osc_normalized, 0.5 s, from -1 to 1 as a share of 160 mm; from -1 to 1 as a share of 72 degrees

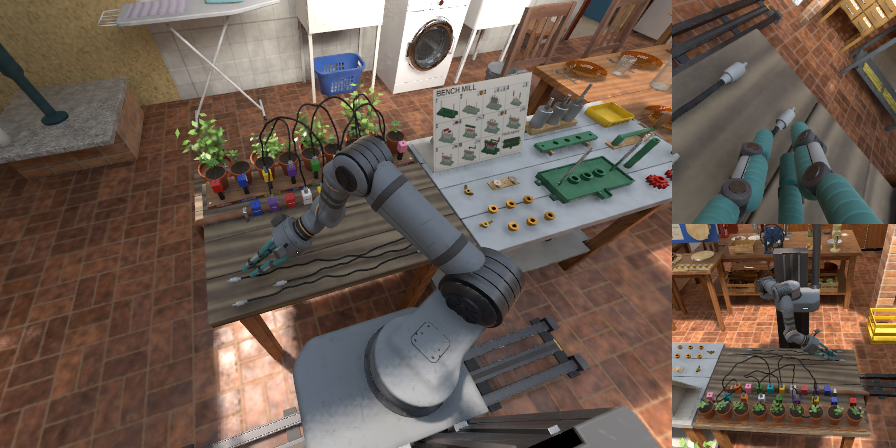R 445 275 47, -3 82 -58, -3 58 82, 21. Base. Head -17 54. Camera 10 147 788, 56 -17 -81, -29 -96 0

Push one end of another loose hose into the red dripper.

[-0.013, 0.139, -0.026, -0.002, 0.004, 0.025, 0.68, 0.000, 0.000, 0.000, 0.000, 0.000]
